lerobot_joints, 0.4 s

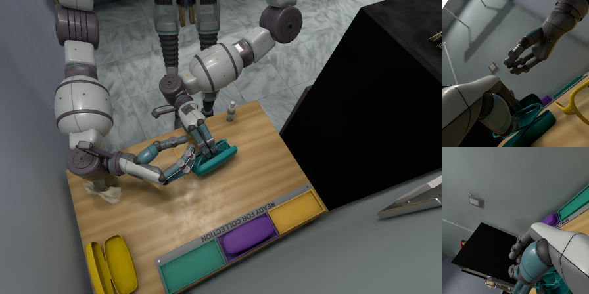R joints 31 17 -18 68 114 -76 6, 635 -34 178, -52 84 11, 83 53 -13, 12, tips 21 41 153, 34 74 155, 9 74 154. L joints 30 17 -73 89 -67 -96 94, 598 36 59, 71 46 -53, -52 -17 -84, 4, tips 22 -45 153, 33 -69 154, 10 -69 155. Torso joints 563. Base. Camera 908 -6 743, -42 10 -90, 11 99 6
{"right_j1.pos": 30.7, "right_j2.pos": 17.1, "right_j3.pos": -17.9, "right_j4.pos": 68.3, "right_j5.pos": 113.5, "right_j6.pos": -75.8, "right_j7.pos": 5.6, "right_grip.pos": 10, "right_thumb_x.pos": 20.8, "right_thumb_y.pos": 41.3, "right_thumb_z.pos": 152.8, "right_index_x.pos": 33.7, "right_index_y.pos": 74.1, "right_index_z.pos": 154.5, "right_middle_x.pos": 9.0, "right_middle_y.pos": 74.2, "right_middle_z.pos": 154.0, "left_j1.pos": 29.9, "left_j2.pos": 17.4, "left_j3.pos": -73.4, "left_j4.pos": 88.7, "left_j5.pos": -67.3, "left_j6.pos": -96.2, "left_j7.pos": 93.7, "left_grip.pos": 3, "left_thumb_x.pos": 22.0, "left_thumb_y.pos": -44.6, "left_thumb_z.pos": 152.5, "left_index_x.pos": 33.4, "left_index_y.pos": -69.1, "left_index_z.pos": 154.3, "left_middle_x.pos": 9.7, "left_middle_y.pos": -69.0, "left_middle_z.pos": 155.0, "t1.pos": 562.5, "forward.pos": 0.0, "left.pos": 0.0, "turn_left.pos": 0.0}

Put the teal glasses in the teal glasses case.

{"right_j1.pos": 30.6, "right_j2.pos": 17.1, "right_j3.pos": -17.9, "right_j4.pos": 68.3, "right_j5.pos": 113.5, "right_j6.pos": -75.8, "right_j7.pos": 5.7, "right_grip.pos": 10, "right_thumb_x.pos": 20.9, "right_thumb_y.pos": 41.2, "right_thumb_z.pos": 152.8, "right_index_x.pos": 33.6, "right_index_y.pos": 73.3, "right_index_z.pos": 154.4, "right_middle_x.pos": 8.9, "right_middle_y.pos": 74.3, "right_middle_z.pos": 154.0, "left_j1.pos": 29.0, "left_j2.pos": 17.1, "left_j3.pos": -73.9, "left_j4.pos": 89.8, "left_j5.pos": -68.4, "left_j6.pos": -97.3, "left_j7.pos": 92.8, "left_grip.pos": 7, "left_thumb_x.pos": 22.0, "left_thumb_y.pos": -42.7, "left_thumb_z.pos": 152.8, "left_index_x.pos": 33.4, "left_index_y.pos": -70.8, "left_index_z.pos": 154.3, "left_middle_x.pos": 9.7, "left_middle_y.pos": -72.0, "left_middle_z.pos": 154.0, "t1.pos": 562.5, "forward.pos": -0.1, "left.pos": 0.1, "turn_left.pos": 0.0}
